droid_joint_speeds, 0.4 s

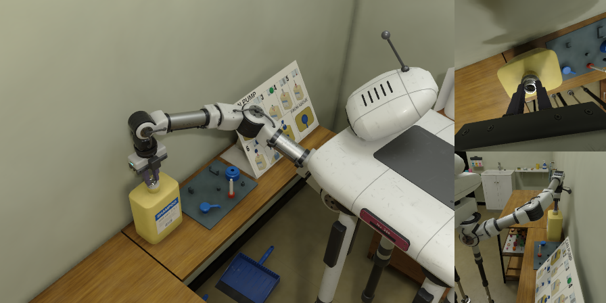R joints -10 111 -83 66 -73 105 -103, 657 426 239, -1 -1 -100, 5 -100 1, 22. Torso joints 527. Base. Camera -325 920 1377, 56 -46 -69, -64 -77 -1

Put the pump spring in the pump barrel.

[0.00, 0.00, 0.00, 0.00, 0.00, 0.00, 0.00, 0.66, 0.000, 0.000, 0.000, 0.000]
